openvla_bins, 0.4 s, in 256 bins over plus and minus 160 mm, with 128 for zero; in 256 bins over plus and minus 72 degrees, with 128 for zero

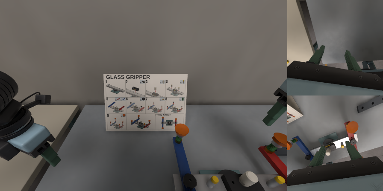R 386 74 323, -1 80 60, 99 10 -12, 62. L -267 164 315, 0 80 60, 95 19 -25, 62. Base. Camera 535, 0 -79 -61

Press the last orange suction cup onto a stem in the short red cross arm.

done
